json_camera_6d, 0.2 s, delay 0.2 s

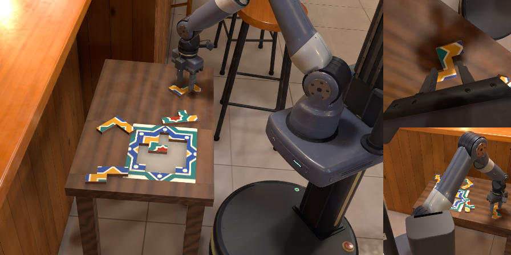R -22 -156 1643, -7 75 65, 71 50 -50, 47. Camera 1762, 8 -75 -66
{"arm": {"position": [-0.022, -0.156, 1.643], "rotation": [0.702, -0.426, 0.570, 0.708, 0.502, -0.496], "gripper": 0.047}}

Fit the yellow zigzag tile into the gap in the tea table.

{"arm": {"position": [-0.020, -0.148, 1.650], "rotation": [0.703, -0.431, 0.567, 0.708, 0.507, -0.492], "gripper": 0.047}}
